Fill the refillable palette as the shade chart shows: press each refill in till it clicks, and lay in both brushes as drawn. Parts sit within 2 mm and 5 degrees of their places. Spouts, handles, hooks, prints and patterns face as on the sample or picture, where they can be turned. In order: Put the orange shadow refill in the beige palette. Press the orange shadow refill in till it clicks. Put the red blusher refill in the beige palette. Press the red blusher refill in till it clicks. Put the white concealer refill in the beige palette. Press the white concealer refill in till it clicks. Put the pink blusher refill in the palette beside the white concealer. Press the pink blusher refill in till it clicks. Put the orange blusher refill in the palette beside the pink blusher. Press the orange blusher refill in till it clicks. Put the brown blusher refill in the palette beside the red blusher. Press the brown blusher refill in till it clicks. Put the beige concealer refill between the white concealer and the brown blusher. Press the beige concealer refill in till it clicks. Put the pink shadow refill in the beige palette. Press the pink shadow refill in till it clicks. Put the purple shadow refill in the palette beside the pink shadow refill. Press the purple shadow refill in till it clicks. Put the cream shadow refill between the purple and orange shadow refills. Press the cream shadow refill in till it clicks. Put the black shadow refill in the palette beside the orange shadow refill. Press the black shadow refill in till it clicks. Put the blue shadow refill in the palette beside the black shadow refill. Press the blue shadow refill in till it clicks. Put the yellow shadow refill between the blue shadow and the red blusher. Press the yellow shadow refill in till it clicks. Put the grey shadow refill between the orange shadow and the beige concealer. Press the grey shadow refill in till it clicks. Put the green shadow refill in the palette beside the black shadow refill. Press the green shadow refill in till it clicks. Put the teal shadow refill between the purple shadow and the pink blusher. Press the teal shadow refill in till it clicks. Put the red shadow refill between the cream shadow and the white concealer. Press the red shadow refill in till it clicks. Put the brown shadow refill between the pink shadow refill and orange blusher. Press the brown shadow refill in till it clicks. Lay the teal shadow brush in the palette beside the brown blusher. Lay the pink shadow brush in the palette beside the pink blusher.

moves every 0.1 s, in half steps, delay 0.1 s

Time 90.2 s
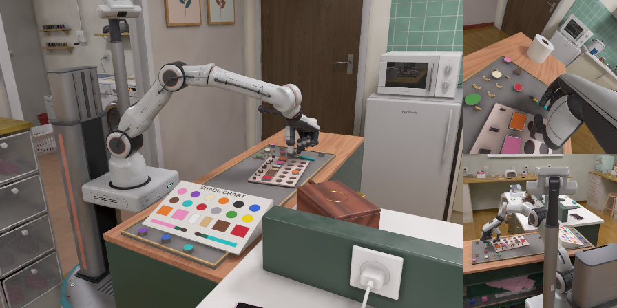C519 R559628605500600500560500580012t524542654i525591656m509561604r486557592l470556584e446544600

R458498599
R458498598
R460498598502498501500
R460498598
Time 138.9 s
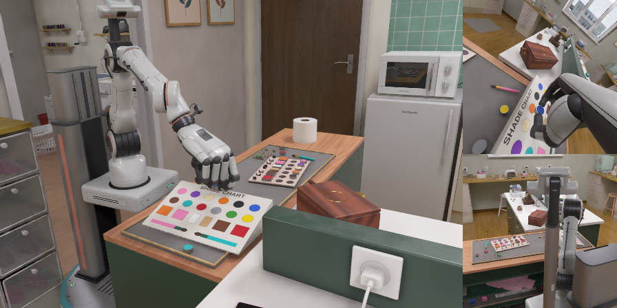C519 R485612493499600500583501444008t525545654i525586656m509563589r486560580l469560573e402524593

R565498559
R565504559
R563508558
R563512558
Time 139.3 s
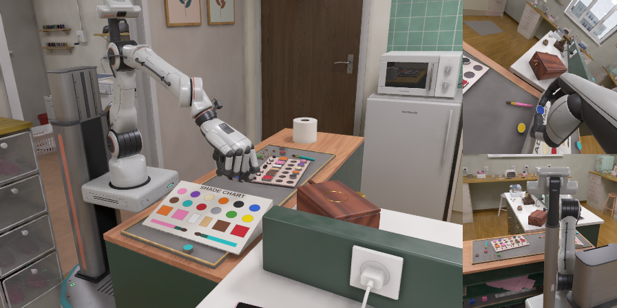C519 R499612506499600500583501444009t525545654i525586656m509564589r485561580l469560573e404524597

R565518559
R565526559
R565528559
R563528558
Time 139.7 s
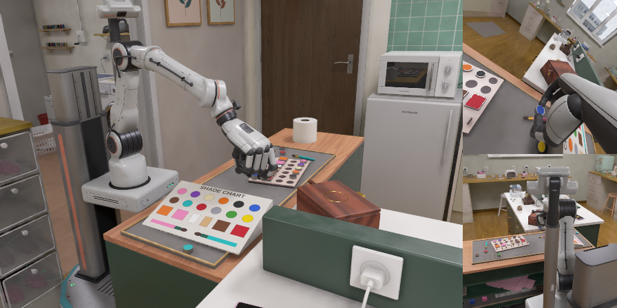C519 R514617518499600500583501444009t525545654i525586656m509564589r485561580l469560573e408525598

R565530559501498498500
R565528559
R565526559
R561520558
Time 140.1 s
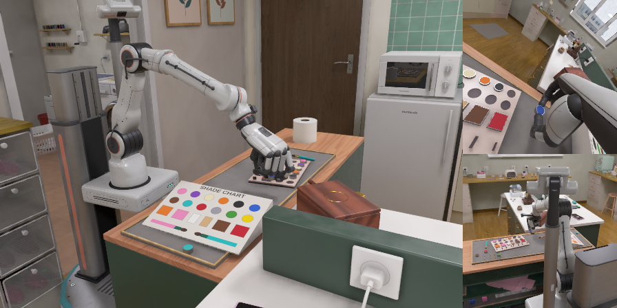C519 R528623531499600501583502444009t525545654i525586656m509564589r485561580l469560573e415527598

R559514554
R548510545
R532514531
R516512517
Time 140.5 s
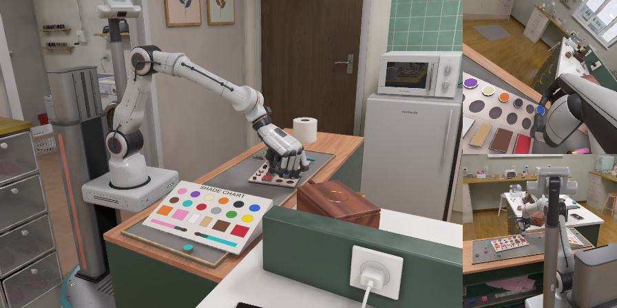C519 R541627543499600501583501444009t525545654i525586656m509564589r485561580l469560573e423529599

hold
R500498500
hold
hold
